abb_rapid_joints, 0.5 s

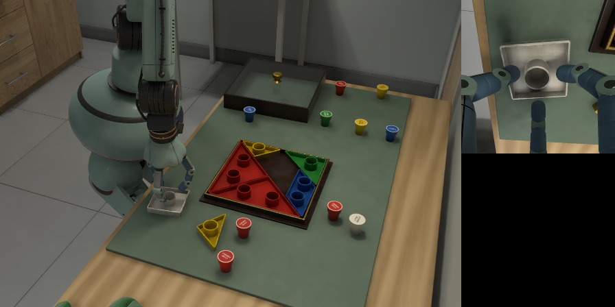R joints 55 23 128 19 25 -48, 191 -313 59, 0 1 -100, 91 -41 0, 46, tips 0 -31 146, 27 16 146, -27 16 146. Torso joints 239. Base. Camera 675 -1141 857, -29 75 -59, 93 37 0
MoveAbsJ [55.0,23.3,127.6,19.2,25.3,-47.6], vmax, fine, tool0;
g_MoveTo 46.0;
Set_thumb [0.0,-30.7,146.2];
Set_index [26.6,15.6,146.5];
Set_middle [-27.2,16.0,145.9];
Set_torso [239.4];
Set_base [0.0,0.0,0.0];

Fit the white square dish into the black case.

MoveAbsJ [54.9,24.6,127.7,19.5,23.6,-48.0], vmax, fine, tool0;
g_MoveTo 44.7;
Set_thumb [0.0,-28.6,146.2];
Set_index [24.6,14.6,146.4];
Set_middle [-25.7,15.0,145.9];
